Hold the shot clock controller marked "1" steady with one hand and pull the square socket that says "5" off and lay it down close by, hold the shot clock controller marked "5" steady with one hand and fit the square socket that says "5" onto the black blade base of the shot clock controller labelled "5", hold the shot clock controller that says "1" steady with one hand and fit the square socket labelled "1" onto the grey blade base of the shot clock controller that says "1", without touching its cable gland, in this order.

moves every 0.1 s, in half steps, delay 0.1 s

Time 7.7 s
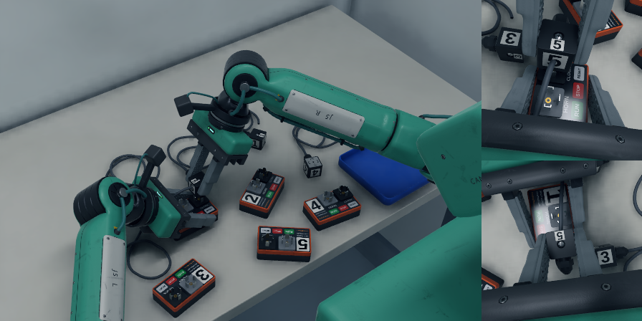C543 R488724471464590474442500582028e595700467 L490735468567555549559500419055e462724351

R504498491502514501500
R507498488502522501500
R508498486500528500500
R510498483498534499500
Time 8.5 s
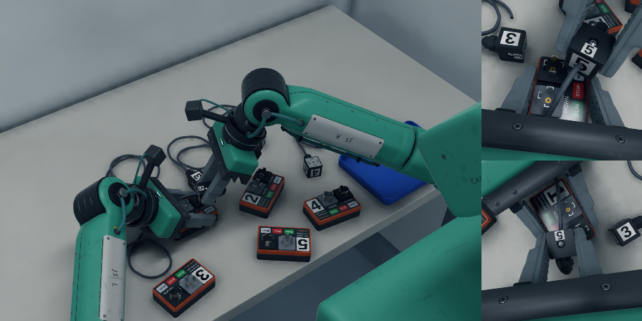C543 R492724465457590493483500599028e602707464 L490735468567555549559500419055e462724351

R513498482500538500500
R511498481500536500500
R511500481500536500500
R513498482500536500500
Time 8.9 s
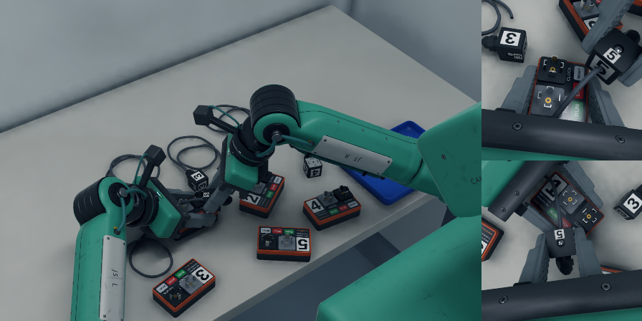C543 R494724462456590504508500600028e603710462 L490735468567555549559500419055e462724351

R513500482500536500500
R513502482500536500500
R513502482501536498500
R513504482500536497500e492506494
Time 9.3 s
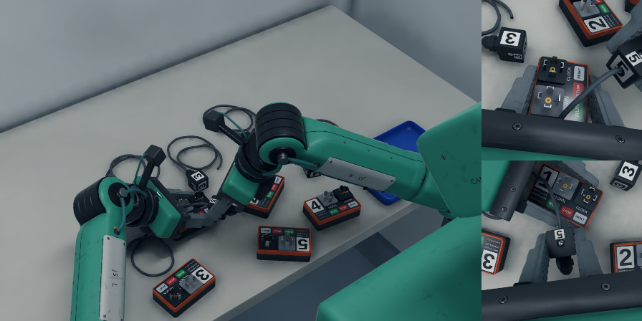C543 R497724458459590516536500593028e603713459 L490735468567555549559500419055e462724351

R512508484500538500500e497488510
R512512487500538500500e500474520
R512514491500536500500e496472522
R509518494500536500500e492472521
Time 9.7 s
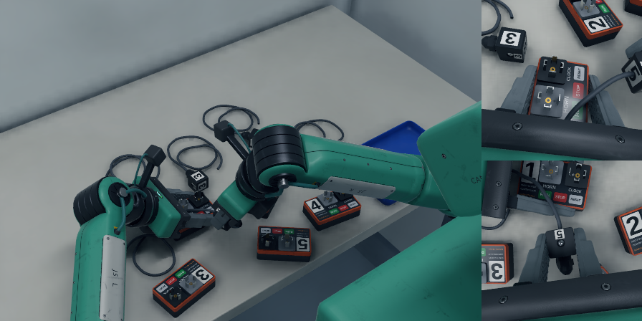C543 R500727455466590528564500577028e602710461 L490735468567555549559500419055e462724351

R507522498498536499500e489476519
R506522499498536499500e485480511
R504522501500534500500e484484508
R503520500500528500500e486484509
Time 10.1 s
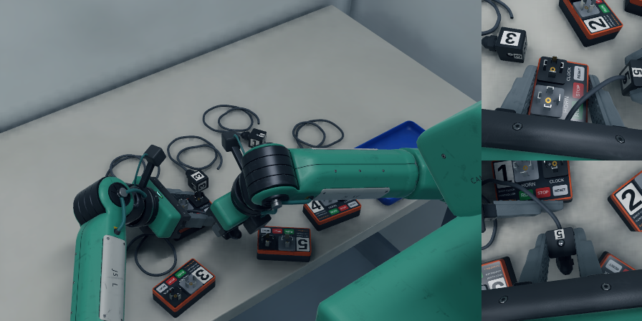C543 R501731455474590535580500559028e600706464 L490735468567555549559500419055e462724351

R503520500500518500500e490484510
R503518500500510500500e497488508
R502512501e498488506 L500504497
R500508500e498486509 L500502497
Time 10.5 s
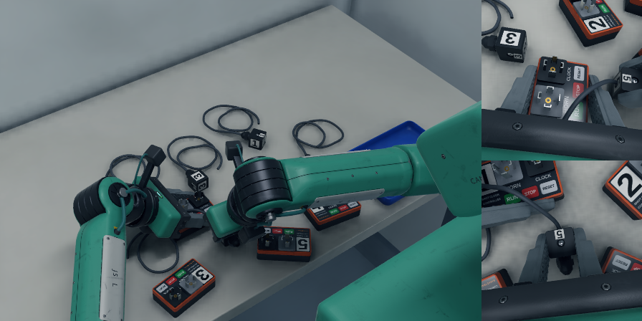C543 R502736455479590538587500549028e598703466 L490735468567555549559500419055e462724351

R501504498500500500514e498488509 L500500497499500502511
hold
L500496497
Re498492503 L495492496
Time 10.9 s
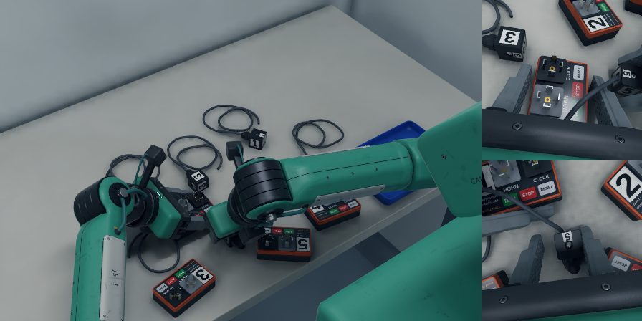C543 R502736455479590538587500549042e598701467 L490735468567556549559500419066e461724350

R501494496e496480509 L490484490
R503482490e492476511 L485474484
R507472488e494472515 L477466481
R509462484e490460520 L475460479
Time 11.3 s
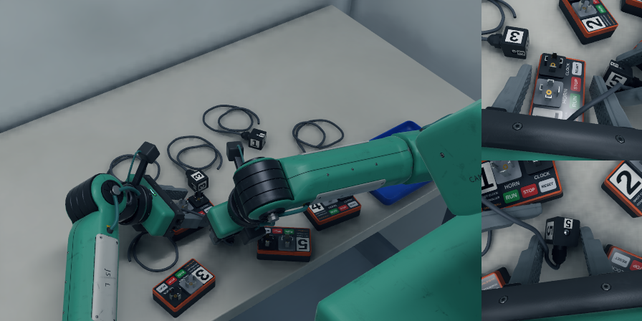C543 R502735454479590538587500549042e598697469 L487731466567556549559500419066e460723349

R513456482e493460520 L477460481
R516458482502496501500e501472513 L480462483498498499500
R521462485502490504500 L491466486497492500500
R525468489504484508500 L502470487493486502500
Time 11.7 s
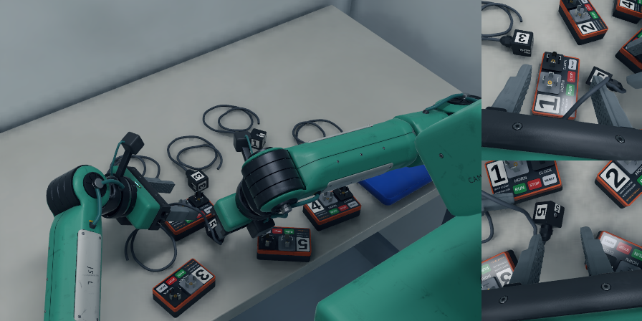C543 R505726450477589538586501551042e597690473 L482723462566556550561499420066e455721347

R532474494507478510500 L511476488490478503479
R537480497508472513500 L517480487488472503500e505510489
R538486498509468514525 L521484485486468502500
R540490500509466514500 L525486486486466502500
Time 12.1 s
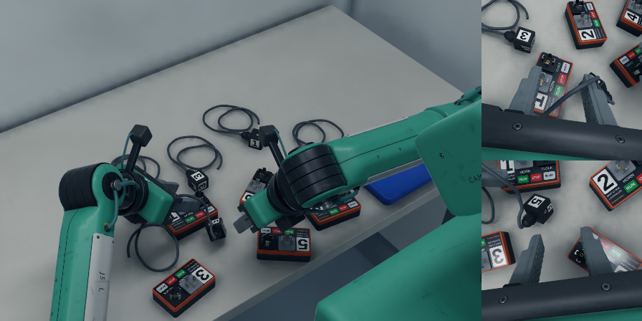C543 R512720449462585537575505566042e609687476 L484718459555562556574495433045e454722344

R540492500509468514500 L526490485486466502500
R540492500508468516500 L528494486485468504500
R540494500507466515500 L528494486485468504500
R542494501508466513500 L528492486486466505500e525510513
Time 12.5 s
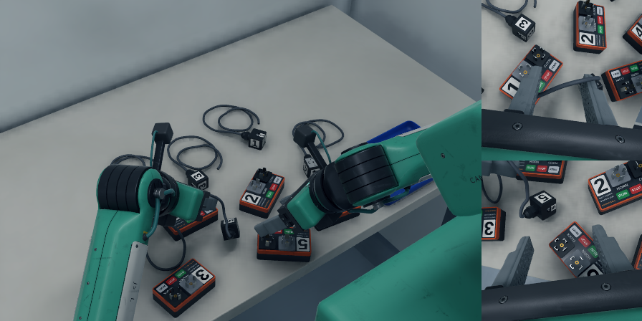C543 R521719450444577531555507583067e630683475 L490717456538570561589490455045e456724343

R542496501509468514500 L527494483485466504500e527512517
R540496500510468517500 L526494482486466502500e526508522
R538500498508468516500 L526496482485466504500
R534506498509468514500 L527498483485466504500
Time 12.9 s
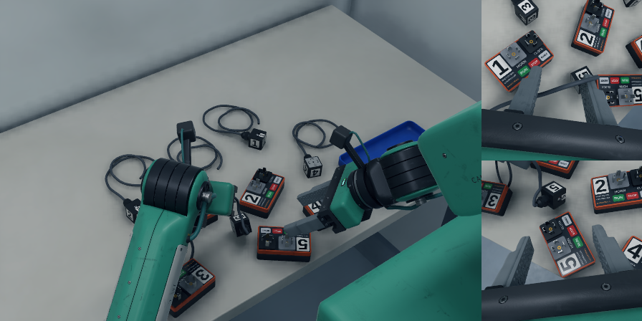C543 R530718450429568520532505595067e653677471 L496716453520577560598489481045e462726347

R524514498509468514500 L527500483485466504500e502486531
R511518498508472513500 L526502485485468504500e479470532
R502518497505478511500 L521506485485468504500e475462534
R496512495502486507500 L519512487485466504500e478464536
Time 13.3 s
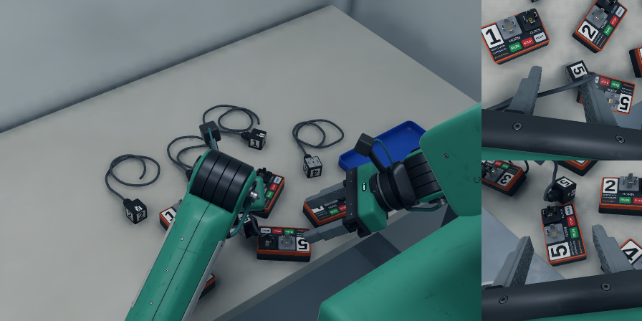C543 R534722450420559507510501600067e666671465 L502716450503584554599491508045e463723353

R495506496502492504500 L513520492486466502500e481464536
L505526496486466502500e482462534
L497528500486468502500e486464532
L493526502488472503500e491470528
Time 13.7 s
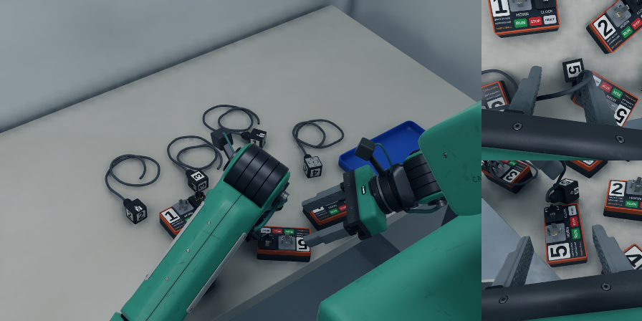C543 R534723450418557504504500600067e667671465 L504722449487590542593496537045e458713363

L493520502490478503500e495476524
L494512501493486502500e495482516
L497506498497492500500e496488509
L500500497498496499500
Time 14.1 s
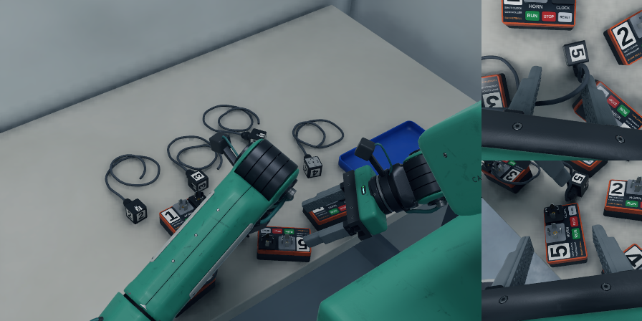C543 R534723450418557504504500600067e667671465 L503726450481592535588500548045e457710366

hold
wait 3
R500500497
hold
hold
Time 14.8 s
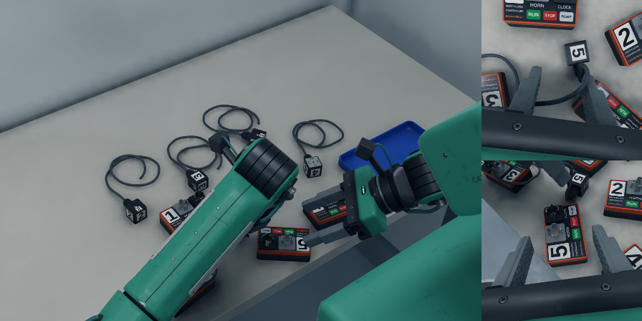C543 R534723450418557504505500600067e667671465 L503726450481592534587500549045e457709366

hold
L502494494e493492502
L505488489e486482505
L507476483e481472509
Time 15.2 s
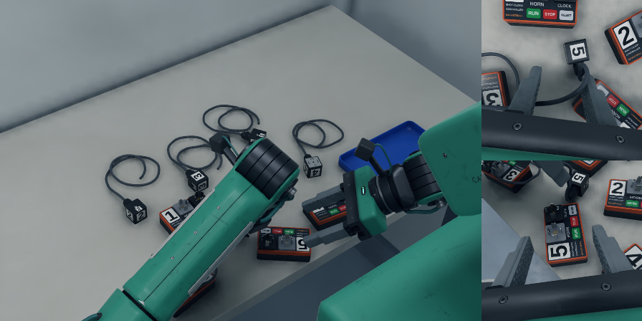C543 R534723450418557504505500600067e667671465 L504725449481592534587500549045e456708367

L510464480500498500500e479464515
L509458484495494496500e482456524
R500498497 L506456495492490494500e487452531
L502462511488484489500e496450536
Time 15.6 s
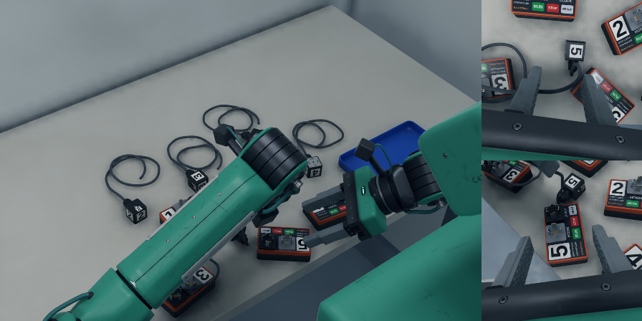C543 R534723450418557504505500600067e667671465 L506718446482593532586500551045e452701370

L497472525485478487500e503452537
L491484536482474484500e508456536
L490498540482474484500e510458534
L492512534483476485500e508468526
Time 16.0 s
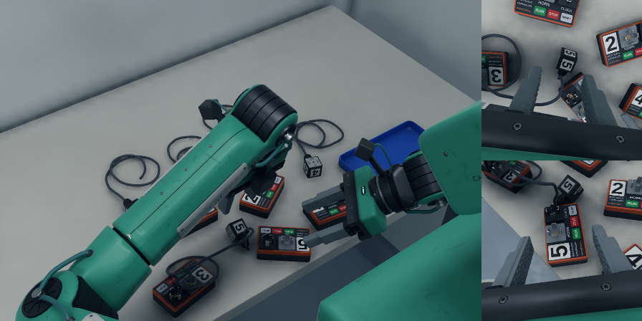C543 R534723450418557504505500600067e667671465 L505713453487598517576499566045e452690378

L492520524485478487500e507478518
L495522514488482489500e505486511
L496520505493488492500e501492506
L500512500498494496500e498490503
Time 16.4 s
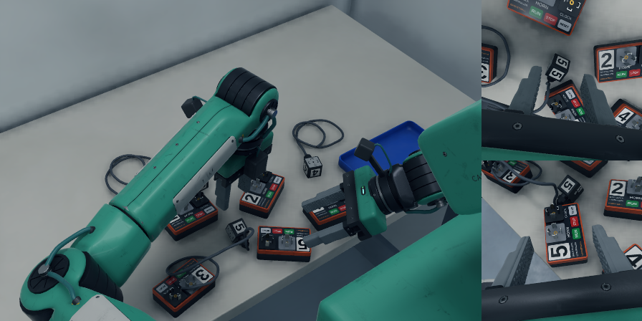C543 R534723450418557504505500600067e667671465 L504719458495600504564500577045e454684382

L500502497498498499500e496488502
L500498497e498490503
hold
hold
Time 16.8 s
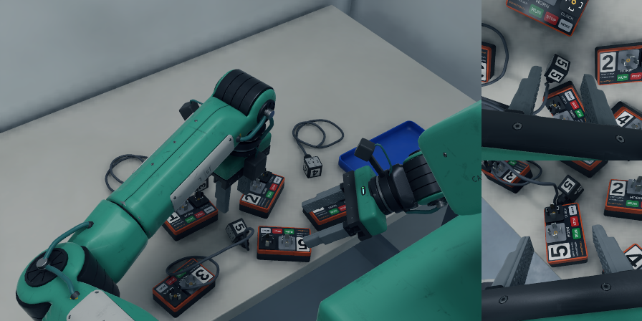C543 R534723450418557504505500600067e667671465 L504719458496600503563500577045e453682383

hold
L502500494502502501492
L504504491503506502500e490488497
L509510484505512504500e484480495
L511514478506516505500e484490491
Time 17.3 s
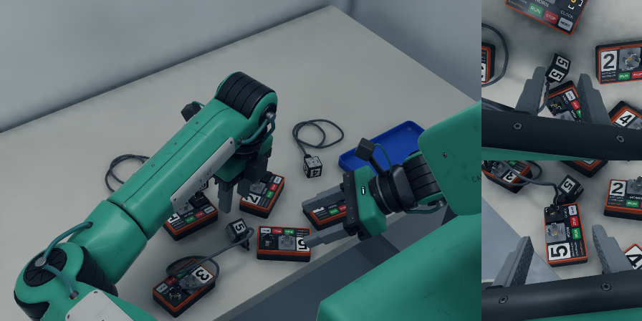C543 R534723450418557504504500600067e667671465 L505720457495600505566500575037e451680382

L511522478508520506500
L509530484510524507500
L503536492508524509500
L497538500507522508500
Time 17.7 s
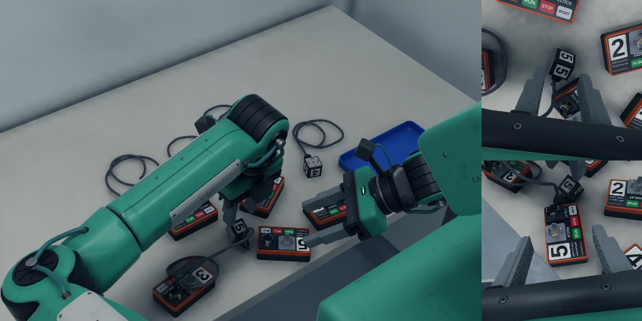C543 R534723450418557504505500600067e667671465 L507725454491599511576499565037e449681380

L496532505506518505500
L496522505506514505500
L497514500505510504500
hold
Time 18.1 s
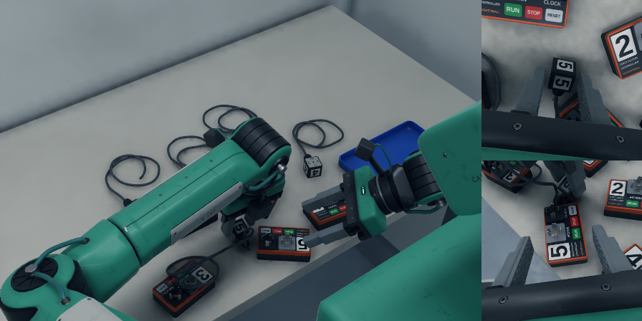C543 R534723450418557504505500600067e667671465 L506733455488598518585500553037e448683378

L500500497
L501500498500500500463
hold
hold
